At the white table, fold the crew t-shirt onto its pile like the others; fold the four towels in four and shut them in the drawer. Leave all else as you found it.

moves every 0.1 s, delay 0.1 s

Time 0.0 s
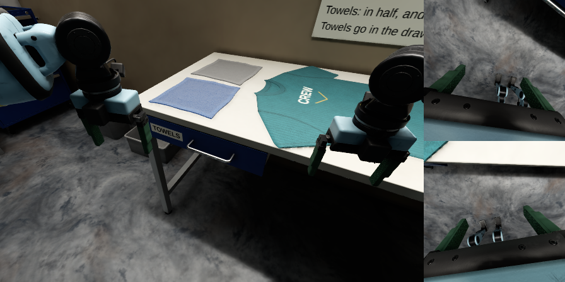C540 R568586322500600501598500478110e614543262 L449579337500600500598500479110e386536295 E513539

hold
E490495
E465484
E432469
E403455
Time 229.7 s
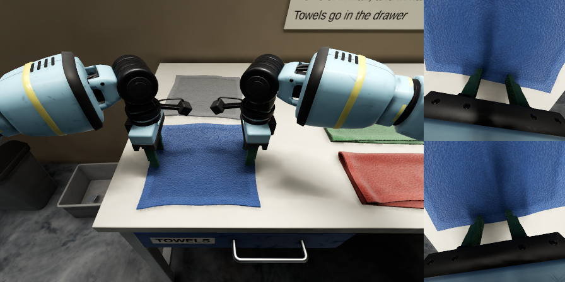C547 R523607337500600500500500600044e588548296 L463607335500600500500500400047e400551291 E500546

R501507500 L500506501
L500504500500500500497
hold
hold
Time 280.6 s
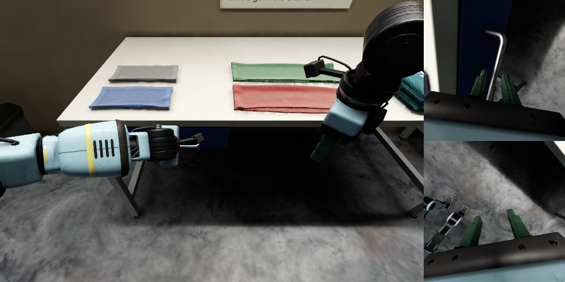C547 R556583321500600509564493577051e620537275 L468631368499575567500567425028e407566292 E500546

L500508506
L500506506
L500505504
L500503502
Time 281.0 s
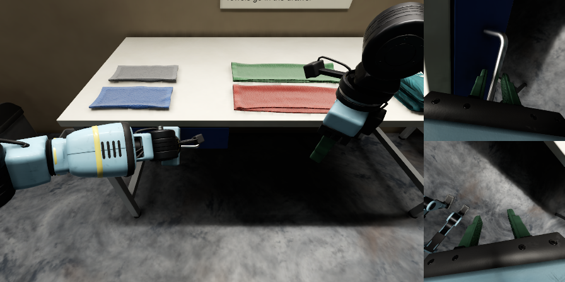C547 R556583321500600509564493577051e620537275 L468635370499575567500567425028e409567292 E500546

hold
hold
hold
L500500500500500500472
hold
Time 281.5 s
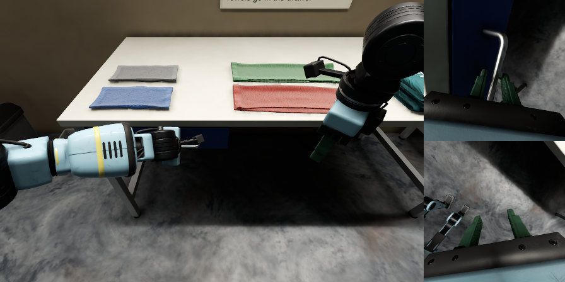C547 R556583321500600509564493577051e620537275 L468635371499575567500567425028e410568292 E500546

hold
hold
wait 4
L500501497
L500501495
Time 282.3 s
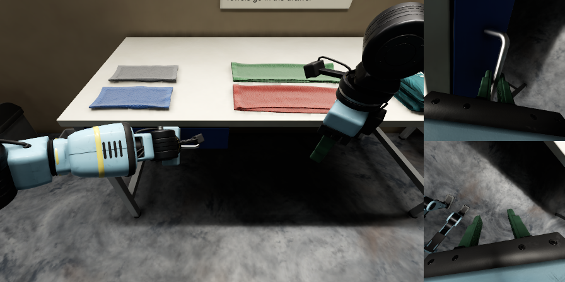C547 R556583321500600509564493577051e620537275 L468635371499574567501567426012e410568292 E500546

L500501492
L500501489
L500501487
L500501486500501500500
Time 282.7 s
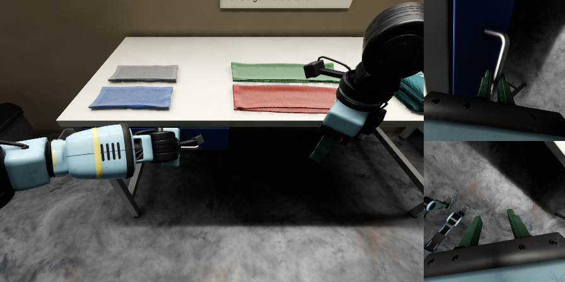C547 R556583321500600509564494577051e620537275 L468635369499574567501567426012e408568291 E500546

L500501486
L500501487
L500501486
L500501484
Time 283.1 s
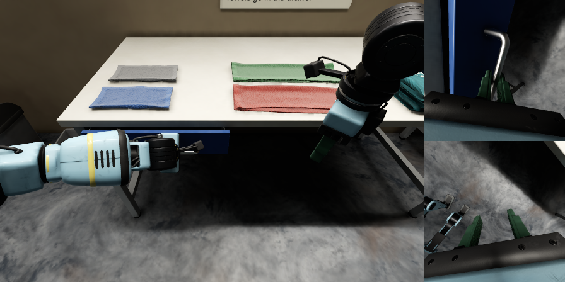C547 R556583321500600509564493577051e620537275 L468635364499574567501567426012e406568291 E500546

L500501480e492498497
L500501478
L500501475
L500501474
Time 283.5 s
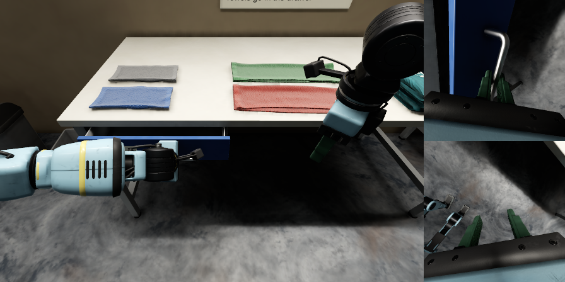C547 R556583321500600509564493577051e620537275 L468635356499574567501567426012e403568289 E500546

L500501472
L500501471
L500501471e492500496
L500501471
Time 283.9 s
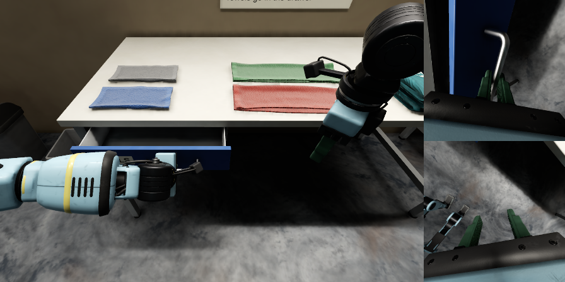C547 R556583321500600509564494577051e620537275 L468635345499574567501567426012e399570287 E500546

L500501471
L500501472
L500501474
L500500476
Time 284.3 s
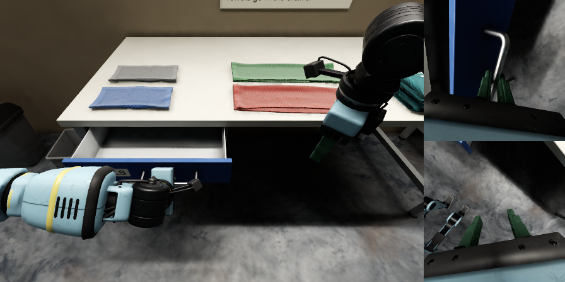C547 R556583321500600509564494577051e620537275 L468635333500574568501568426012e396571285 E500546

L500500478e498501498
L500500480e499500499
L500500484
L500500488
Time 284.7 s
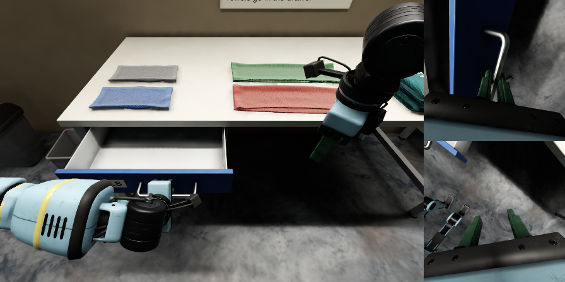C547 R556583321500600509564493577051e620537275 L468635324500574567501567426012e395573284 E500546

hold
L500500498
hold
hold
L500500496
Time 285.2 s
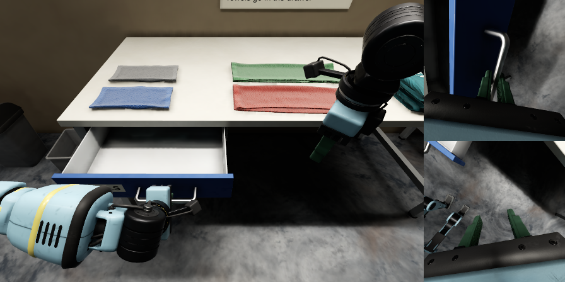C547 R556583321500600509564493577051e620537275 L469635321500574567501567426012e395573283 E500546

L500500492
L500500488
L500500486
L500500486
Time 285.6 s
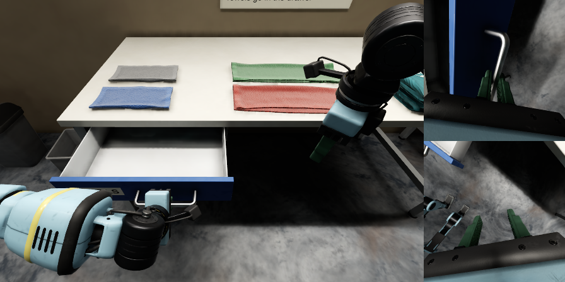C547 R556583321500600509564493577051e620537275 L469635318500574567501567426012e395574283 E500546

L500500487
L500500489
L500500491
hold
